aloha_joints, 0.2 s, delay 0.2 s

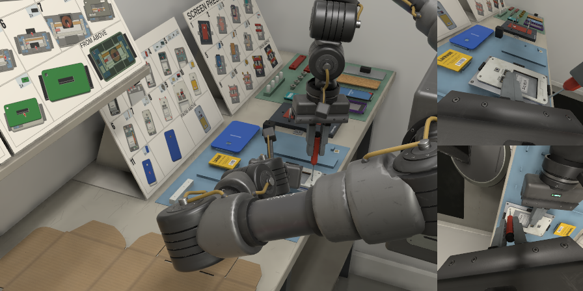R joints 112 29 -113 141 -68 3 -103, 361 -201 112, 0 0 -100, 85 52 0, 14. L joints 63 7 -99 98 -9 -23 -112, 440 -209 34, 19 -88 -42, -98 -21 0, 0. Torso joints 703. Base. Camera 17 1048 823, 36 -79 -49, -90 -43 4
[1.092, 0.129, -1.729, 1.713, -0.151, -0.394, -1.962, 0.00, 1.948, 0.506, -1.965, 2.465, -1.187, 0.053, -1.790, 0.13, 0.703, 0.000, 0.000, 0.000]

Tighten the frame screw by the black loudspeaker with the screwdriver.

[1.093, 0.125, -1.733, 1.703, -0.164, -0.395, -1.956, 0.00, 1.936, 0.508, -1.967, 2.458, -1.191, 0.044, -1.850, 0.00, 0.703, 0.000, 0.000, 0.000]
